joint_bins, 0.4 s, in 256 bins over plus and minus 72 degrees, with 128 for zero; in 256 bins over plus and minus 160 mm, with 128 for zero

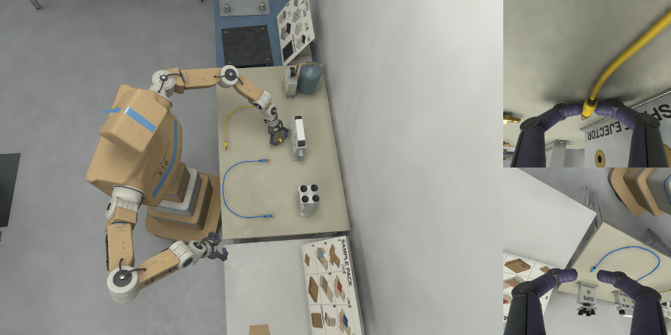R joints -40 121 32 125 -40 3 19, 399 -309 194, 34 29 -89, -65 76 0, 26, tips 0 -21 130, 0 21 131. L joints 76 34 -109 54 -31 12 -9, 575 306 1, 40 -30 -87, 60 80 0, 14, tips 0 17 128, 0 -13 129. Torso joints 569. Base. Camera 536 -451 1642, -5 33 -94, 98 19 1

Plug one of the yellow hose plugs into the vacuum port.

128 128 128 128 128 128 128 51 128 128 128 128 128 128 128 128 128 129 128 128 128 0 128 124 127 128 133 126 128 128 128 128
